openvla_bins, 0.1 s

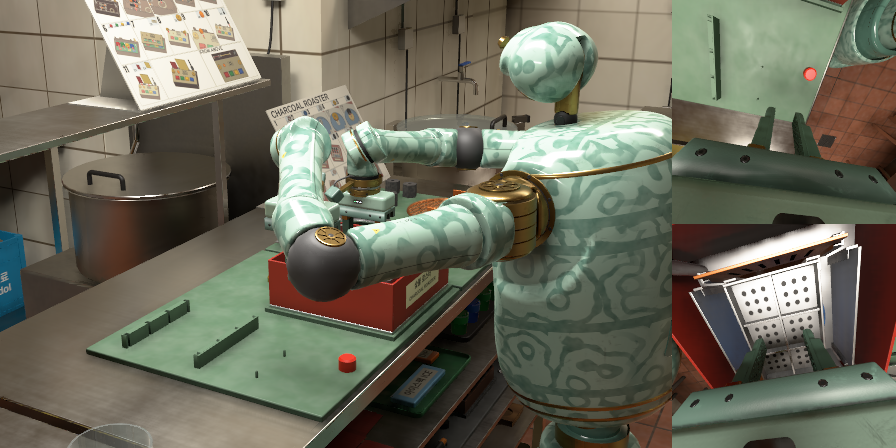R 53 53 1717, 0 95 32, -87 -15 46, 52. L -52 80 1409, 1 95 32, 87 15 -46, 25. Base. Camera 1567, -1 -95 -32

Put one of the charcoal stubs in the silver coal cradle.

138 116 137 128 130 129 121 128 128 128 128 128 128 59 128 128 128
